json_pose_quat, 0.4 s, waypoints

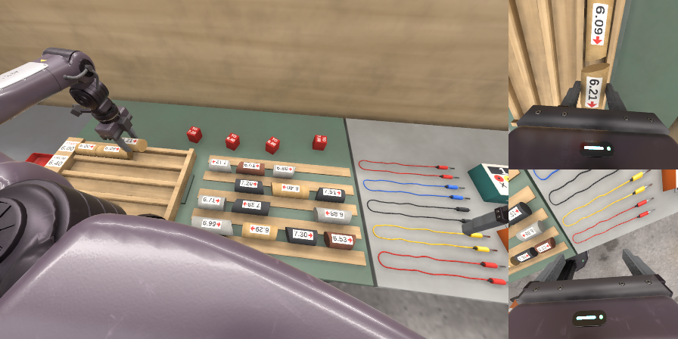R 408 -368 257, 0 0 -100, -1 -100 0, 110. L 343 640 107, 0 0 -100, 95 33 0, 47. Base. Head 26 57. Camera 117 32 652, 49 24 -84, 43 -90 0
{"right": {"position": [0.408, -0.368, 0.257], "rotation": [0.000, 1.000, -0.004, 0.000], "gripper": 0.110}, "left": {"position": [0.343, 0.640, 0.107], "rotation": [0.000, 0.580, 0.814, -0.002], "gripper": 0.047}, "base": [0.000, 0.000, 0.000], "head": [0.450, 0.994]}

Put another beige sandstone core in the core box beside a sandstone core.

{"left": {"position": [0.344, 0.640, 0.086], "rotation": [0.001, 0.580, 0.814, -0.001], "gripper": 0.030}}
